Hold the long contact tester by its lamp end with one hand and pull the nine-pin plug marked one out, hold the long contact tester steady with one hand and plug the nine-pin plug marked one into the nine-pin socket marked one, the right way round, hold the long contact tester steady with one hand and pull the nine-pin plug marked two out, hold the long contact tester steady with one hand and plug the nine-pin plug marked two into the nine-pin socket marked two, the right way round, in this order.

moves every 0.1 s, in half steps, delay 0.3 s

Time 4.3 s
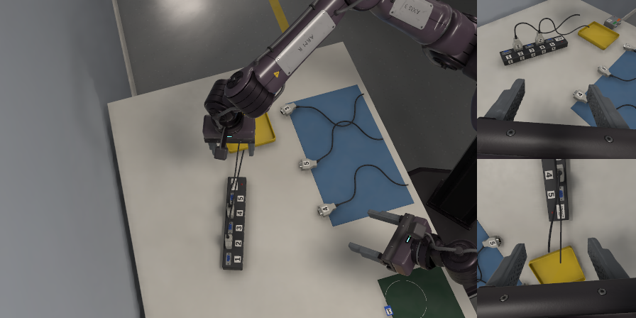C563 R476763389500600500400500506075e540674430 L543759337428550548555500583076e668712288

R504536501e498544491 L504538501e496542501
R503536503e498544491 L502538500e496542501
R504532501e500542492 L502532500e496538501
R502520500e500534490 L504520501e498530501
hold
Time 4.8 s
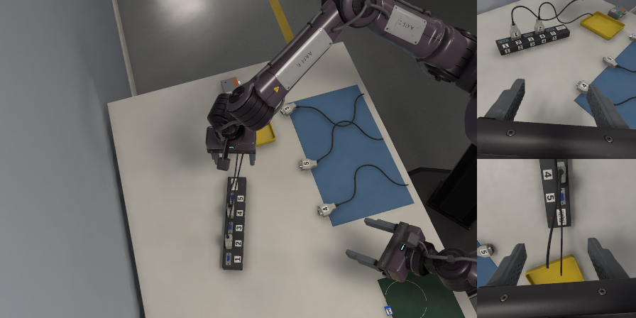C563 R476774389500600500400500506075e540686430 L543770337428550548555500583076e668724288

R504498501
hold
hold
hold
R502510499
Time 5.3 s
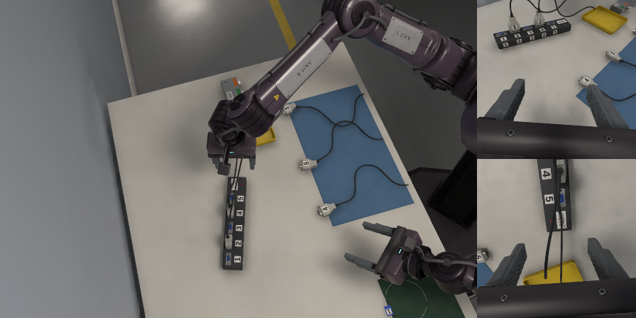C563 R475779389500600500400500506075e541692430 L544775337428550548555500583076e668729288

R501526496
R499550496
R498568493
R499574496
R502570499
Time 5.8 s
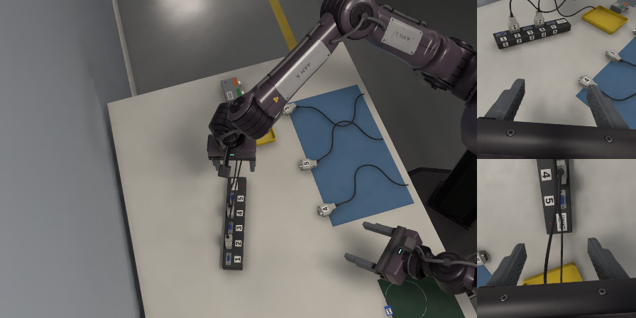C563 R475782388500600500400500506075e540693429 L544775337428550548555500583076e668729288

R504562501
R504552501
R504536501
R504522501
hold
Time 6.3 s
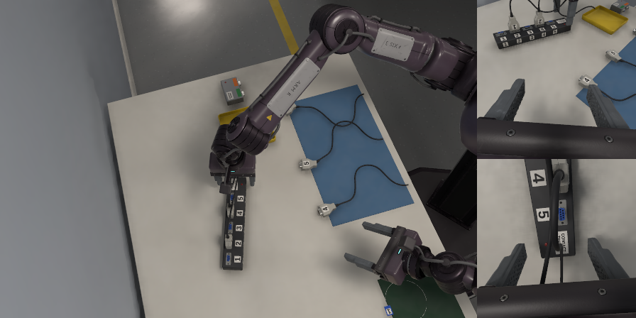C563 R474802387500600501400500506075e535702428 L543775337428550548555500583076e668729288

R504500501
R502498500498498501460
R502498500498500500460
R504496501500500500460
hold
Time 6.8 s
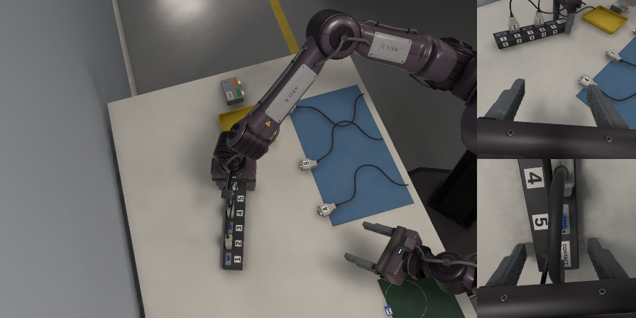C563 R474808387500600500400500506075e533704428 L544775337428550548555500583076e668729288

R504498501500500500460
R502498500500500500490
R502498500500500500490
R504498501500500500490
hold
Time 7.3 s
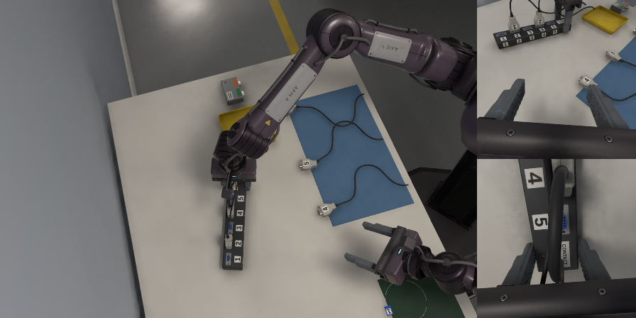C563 R474808387500600500400500506050e533704428 L544775337428550548555500583076e668729288

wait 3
R508498500500506500500
R516498500500512500500
R527496498500524500500
R538496495500536500500
R546496491500542500500
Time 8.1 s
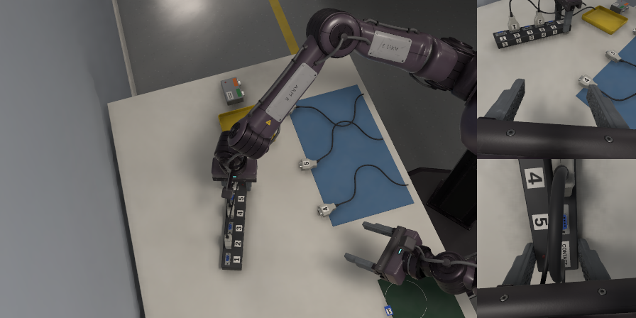C563 R475808387500600500400500508049e533704428 L543775337428550548555500583076e668729288

R548496487500546500500e498510518
R548496481500546500500e497512514
R544496478500546500500
R544496474500548500500
R544496472500548500500
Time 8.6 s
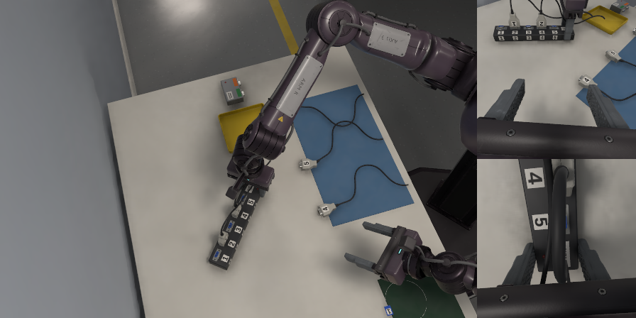C563 R486808384500600500411500545049e534705435 L544775337428550548555500583076e668730288

R540496471500546500500
R539498468500548500500
R537498466500548500500
R535496465500548500500
R533496465498548500500
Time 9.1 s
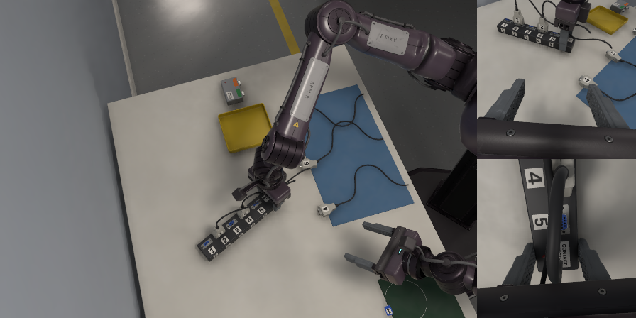C563 R497808376500600500440500580049e533706436 L543775337428550548555500583076e668730288

R530496462498548500500
R527496463500546500500
R525498465500548500500
R525496465500548500500
R526496469500548500500e496514472
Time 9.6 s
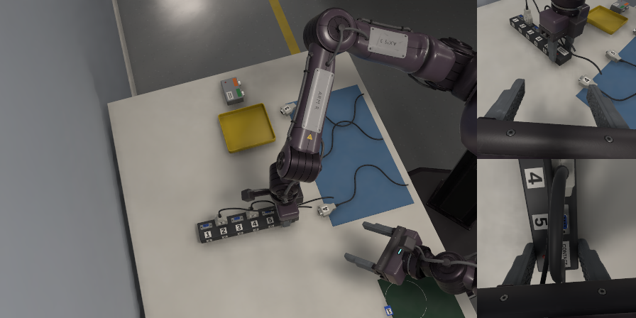C563 R505808366500600500484500599049e532707431 L543775337428550548555500583076e668730288

R526496471500548500500
R527498476500548500500
R529498482500544500500
R531498491500538500500e503492486
R525498498498526500500e504490491
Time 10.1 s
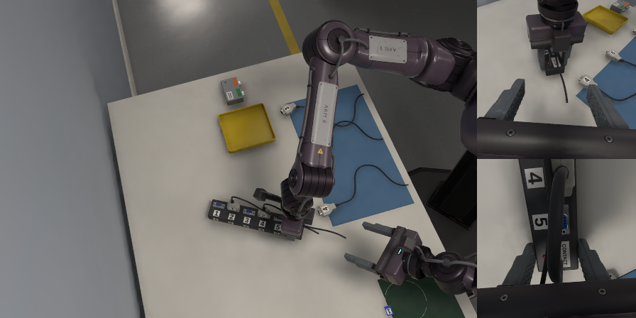C563 R512808356500600501531499595049e531710424 L543775337428550548555500583076e668730288

R516498500500516500500
R510498500500508500500
hold
hold
hold
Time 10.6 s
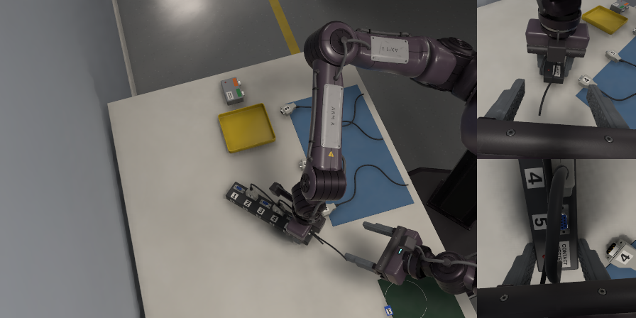C563 R517808354500600500555500584049e532709422 L544775337428550548555500583076e668730288

hold
hold
hold
hold
hold
hold
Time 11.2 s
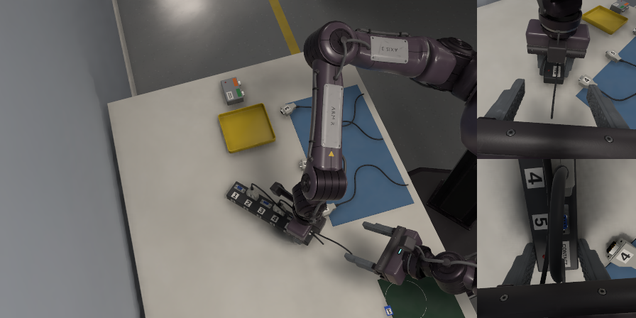C563 R517808354500600500555500583049e532709422 L543775337428550548555500583076e668730288

hold
hold
R502498500500500500516
hold
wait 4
R503494503
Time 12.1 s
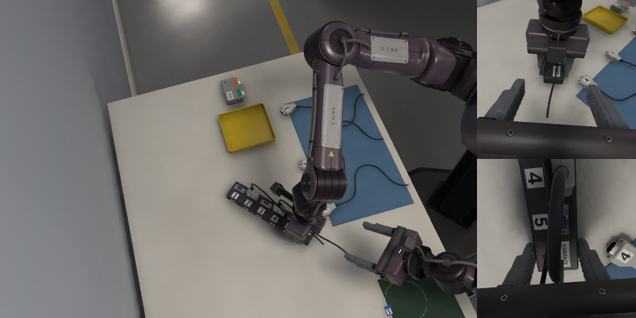C563 R517808354500600500556500583055e532709422 L544775337428550548555500583076e668730288

R503482503
R504462501
R504432499
R502406500500496500500
R497394505500486500500
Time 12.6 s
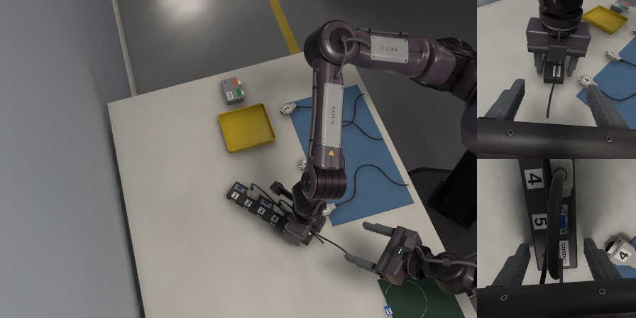C563 R517806355500600500555500583065e532708423 L543775337428550548555500583076e668730288

R491398510500468500497 L501500502
R481426518502438500500 L495504505
R472458524502414500500 L485510511
R467482525500406500500 L472518520
R465494524500402500497 L460526527
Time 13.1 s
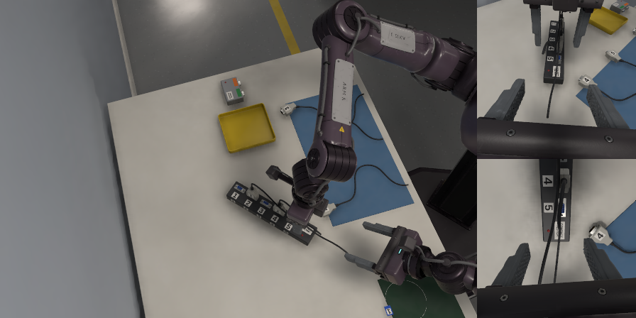C563 R516782355500600499544501590065e537698427 L543775337428550548555500583076e668730288

R467498527500402500500 L453532532
R469496527500402500500 L451534533
R469496527500402502500 L451534533
R469498525500402502496e503496497 L451538533500500502495
R469498525500402500500e497506497 L453542532
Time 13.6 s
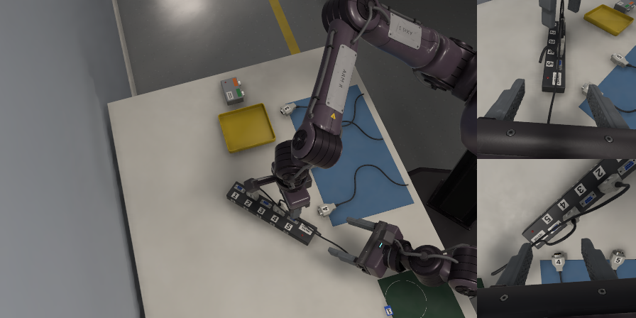C563 R507777362500600500458500591059e541691429 L534782343428550548556500583076e657733292

R467498527500402500500e497504495 L456548530500500500491
R469498527500402500500e497504495 L460550527
R471498526500402500496e496504493 L462548528
R469502525500402502500e493508494 L465546526500498502500
R469510525500404502495e494508492 L468538523
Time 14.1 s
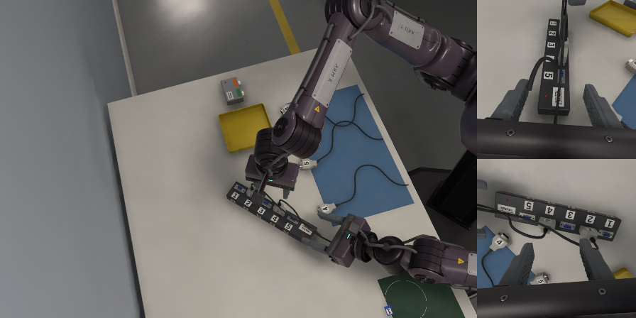C563 R497776370500600500402500519055e543690430 L520794353428550549556500583067e642741302

R471526526500408500500e493508486 L477524517
R474542522500418500495e492512484 L489512512500500500460
R486560513500450500500e484522488 L497506503500500500460
R499570506500480502496e478532490 L502500500500500500460
R501570502
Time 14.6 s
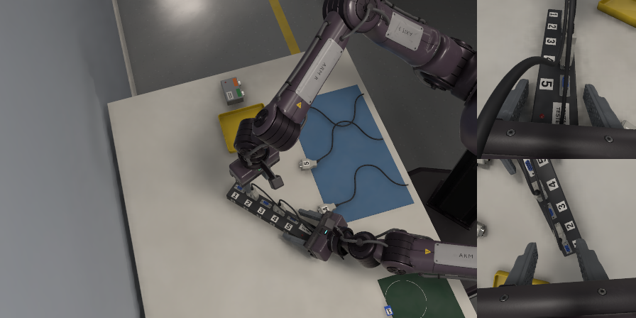C563 R487780377501600500426500432046e542691430 L510805359428550548556500583067e633748313

R502560500
R504540501 L504498501500500500460
R504522501500500500462 L504498501500500500490
R504508501 L504498501500500500490
L504498501500500500490
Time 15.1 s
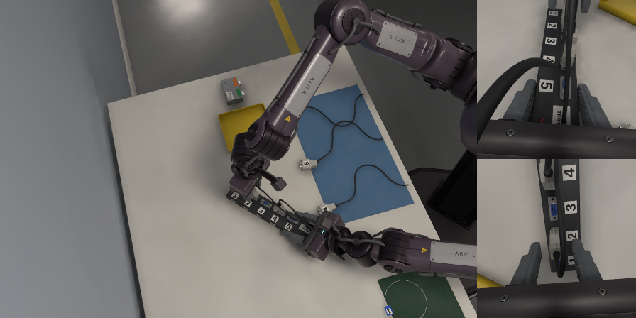C563 R485798379500600500444500417037e537697429 L509806360428550548556500583050e632749314

R504498501
hold
hold
hold
hold
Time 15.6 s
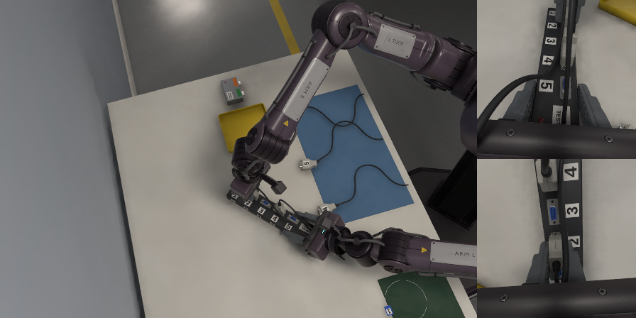C563 R485801379500600500444500417014e536699429 L509806360428550548556500583050e632749314

L504508499499500498500
R504496501 L504516499497500497500
R504494501497500495500 L504524499495500495500
R502492499494500490500 L504528499
R500490498493500488500
R501490496494500490500
R503490497501500504500
R503490497508500516500
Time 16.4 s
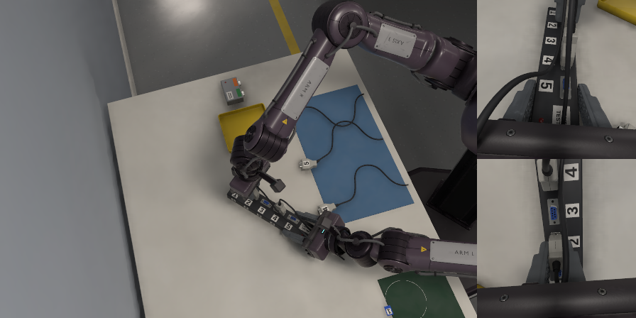C563 R485801379503600498444500417014e536700429 L509806360429550549556500583050e631749315

R503490497512500519500
R503490497511500515500
R502490499501500502500
R500490498491500487500
R500490498486500480500
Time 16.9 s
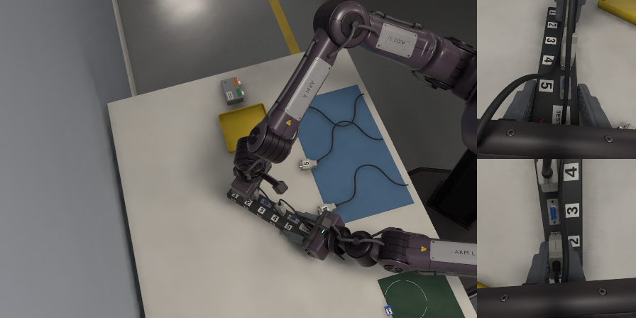C563 R485801379497600502444500417014e537698428 L509806360429551549556500583050e631749315

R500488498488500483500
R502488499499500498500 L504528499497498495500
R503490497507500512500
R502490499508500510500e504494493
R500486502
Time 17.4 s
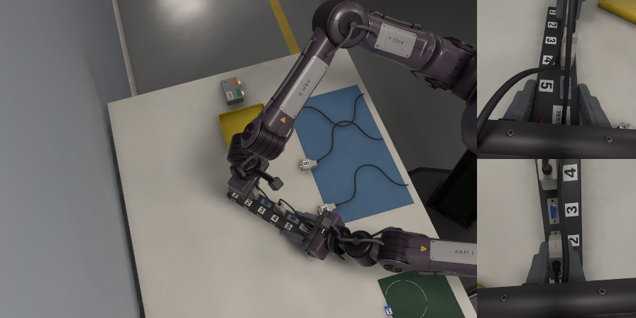C563 R485800379506600496444500417014e536699429 L509806360429551548556500583050e631749315

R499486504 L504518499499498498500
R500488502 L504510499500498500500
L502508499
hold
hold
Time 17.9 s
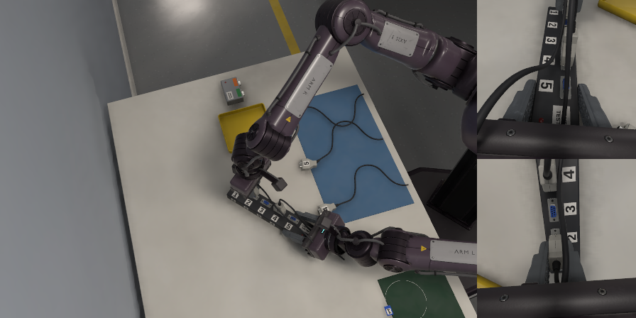C563 R485797379501600500444500417015e537697429 L509806360429551548556500583050e631749315

hold
R500498500500512500500
R498498500499528498500
R492498500493550494500
R487498503489572493500
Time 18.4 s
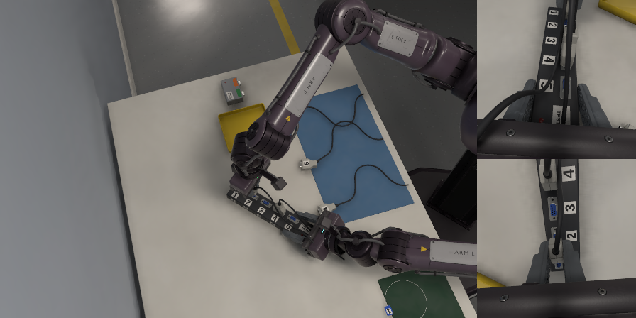C563 R485796379501600500444500417014e538697429 L509806360429551548556500583050e631749314

R486498505489586493500
R486496505487594495500e483538543
R484496506484598498500
R485498509484598500500
R490498508485598503500
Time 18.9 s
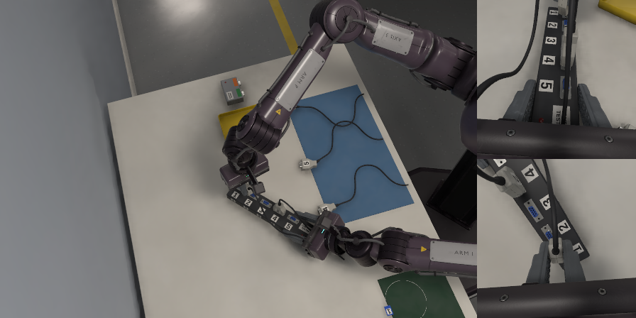C563 R482796379503600492409500459014e535702434 L509806360429551548556500583050e631749314

R492496508486598505500
R494496509488598507500
R496498509489598510500e499524520 L504508499
R496498507491598512500e498512501
R498498508495600513500e494494476
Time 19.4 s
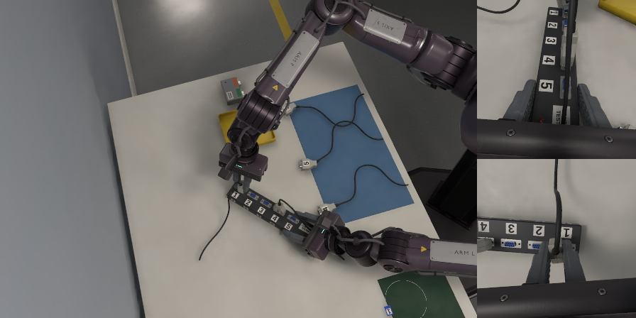C563 R478795381488597480414500551014e534712451 L509806360428551548556500583050e631748314

R500496508496598516500
R502500507498596516500e493460420
R502502507501592513500e500442391
R501500506503582511500e509446381
R501498504504560509500
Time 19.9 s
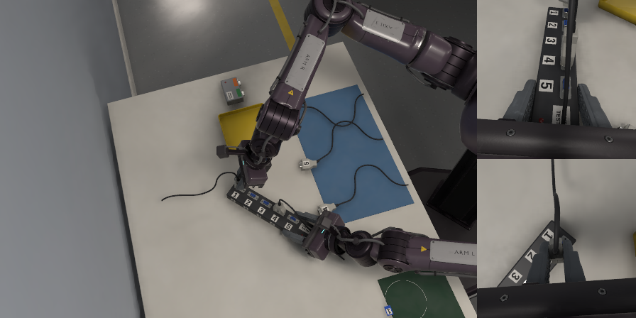C563 R476795384463593497491499600014e533713450 L509806360428551548556500583050e631748314

R501500504502536507500
R501500504501518502500
hold
hold
hold
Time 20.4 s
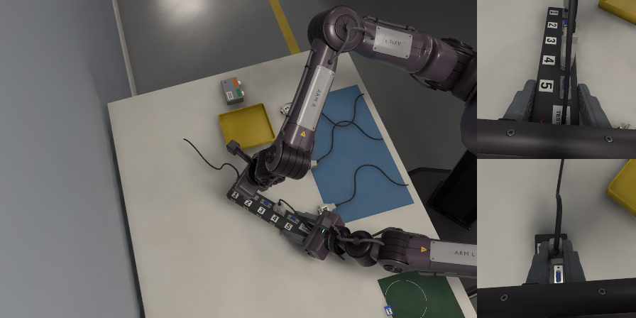C563 R476796385461589525554499584014e534703427 L509806360428551548556500583050e631749314

hold
hold
hold
hold
hold
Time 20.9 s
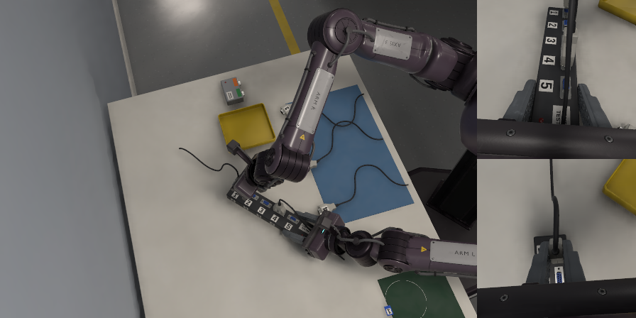C563 R476796385462589527556499583014e534703426 L509806360428551548556500583050e631749314

hold
hold
hold
hold
hold
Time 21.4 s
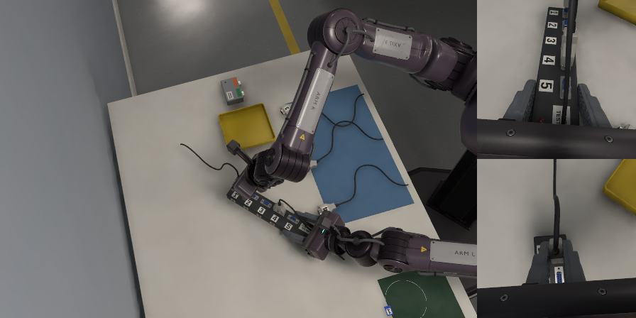C563 R476796385462589526556499583014e534703426 L509806360428551548556500583050e631749314

hold
hold
hold
R502504500498500501500
R502508500
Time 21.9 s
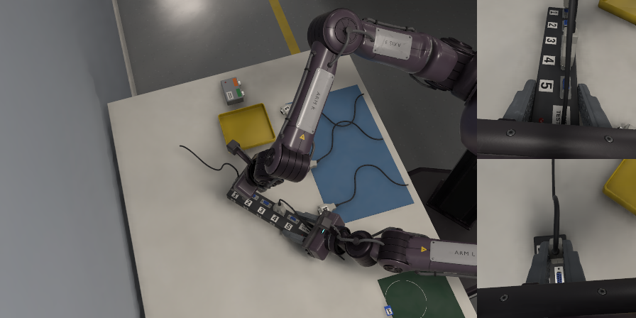C563 R476796385462589526556499583014e534703426 L509806360428551548556500583050e631749314

R502508500
R502508499
R504510499
R504514499
R504520501
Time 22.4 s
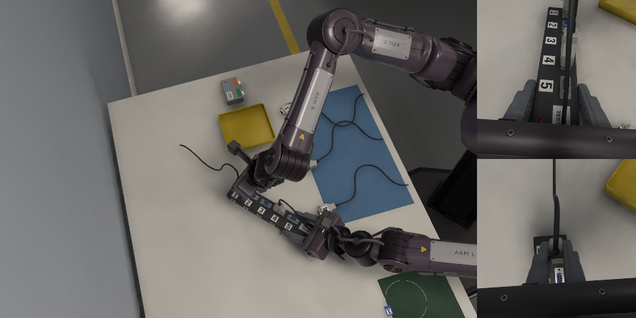C563 R476797385461588526556501583014e534704427 L509806360428551548556500583050e631749314

R504524501
R504524501
R504522501
R504516501
R504506501
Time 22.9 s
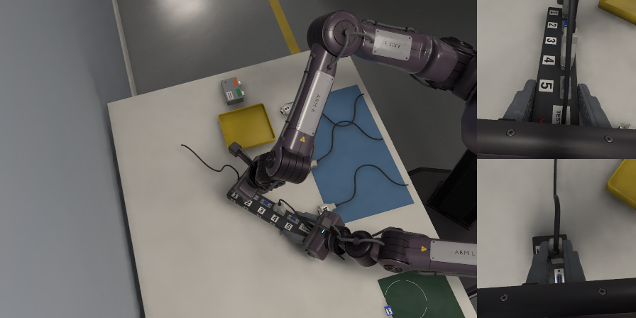C563 R476799385460588526556501583014e533705426 L509806360428550548556500583050e631749315

R504498501
R504492501
R504490499
hold
hold
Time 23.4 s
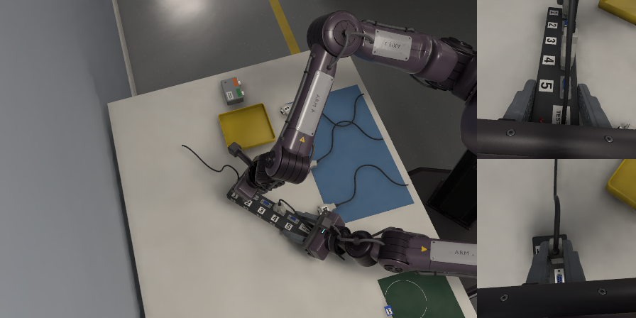C563 R476799385461588526556500583014e533705426 L509806360428550548556500583050e631749314

hold
hold
R504498499
R504502499500500500526
hold
hold
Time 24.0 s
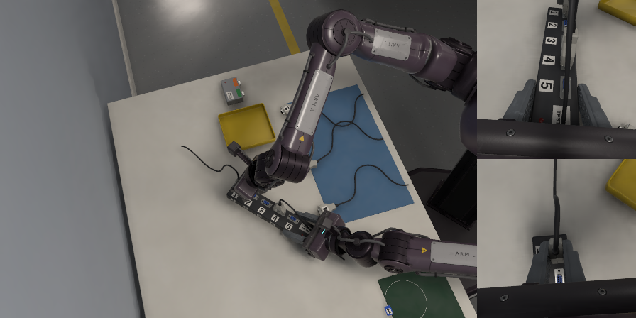C563 R476798385461588526556500583014e534704426 L509806360428550548556500583050e632749314

hold
R504498501
hold
hold
R502500500
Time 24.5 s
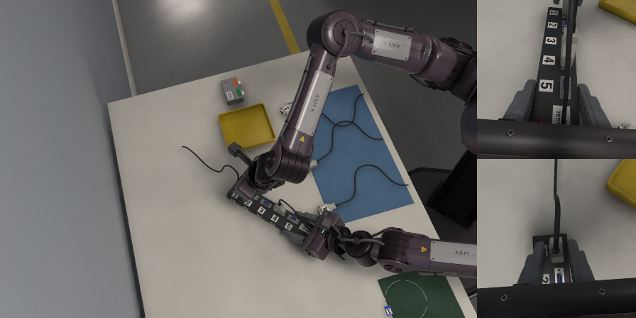C563 R476799385461588526556500583027e534704426 L509806360428550548556500583050e632749314

R504498499
R512494495499500498500
R522490487494500492500
R539482476488500483500e505488505
R556480466483500475500e509480504
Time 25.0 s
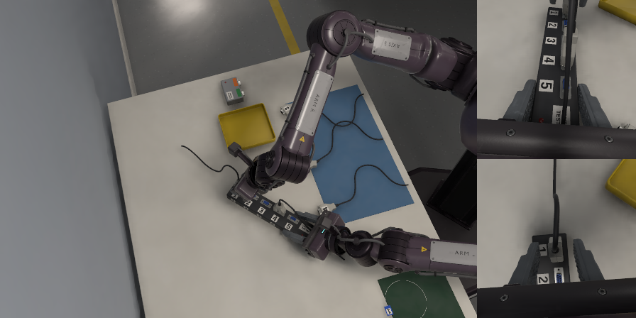C563 R477799385462589526556500583040e534704426 L509806360428550548556500583050e632749314

R568488457480500471500e505490505
R575504453479500468500
R571520455481500469500
R563530462484500473500
R544524474488500481500
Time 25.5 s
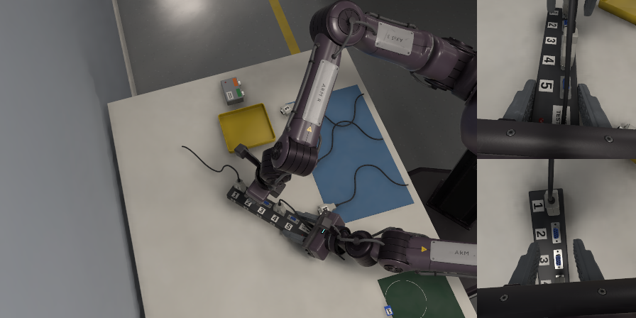C563 R490795376481597512556501583040e535701429 L509806360428550548556500583050e631749314

R527514484491500487460
R514506493
hold
hold
hold
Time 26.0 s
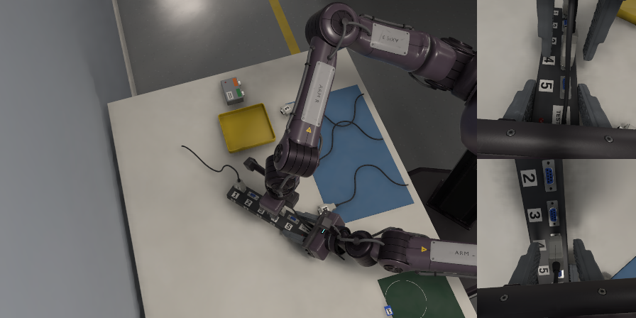C563 R502801368500600500556500583040e533705432 L509806360428550548556500583050e632749314

hold
hold
hold
hold
hold
hold
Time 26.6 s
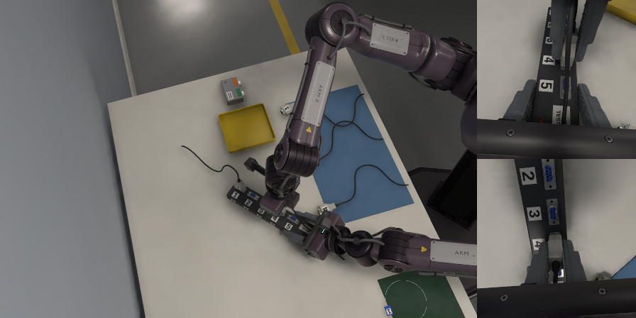C563 R502801367500600499556501583015e533705432 L509806360428550548556500583050e631749314

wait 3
R502500500
hold
hold
L504514499499500498500
R502498500 L504520499497500495500
R502496500 L504524499
R502492500 L504528499
R502490500
R502486500
R502484500
R502482500 L505528497497498495500
R502478499
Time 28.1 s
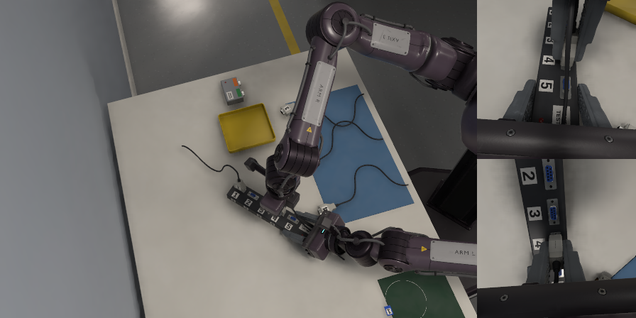C563 R502801368499600499556501583014e533705432 L509806360428551548556500583050e631749315

R500474500 L505526497
R500482500 L502518499499498498500
R500490500 L502510499
R500494498 L502508499500498500500
R502496500
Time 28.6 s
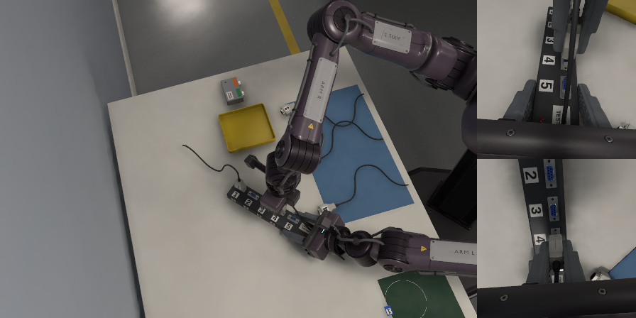C563 R503797368499600499556501583014e534704432 L509806360429551548556500583050e631749315

hold
hold
R500498502500490500500
R495498505500476500500
R487500509500456500500
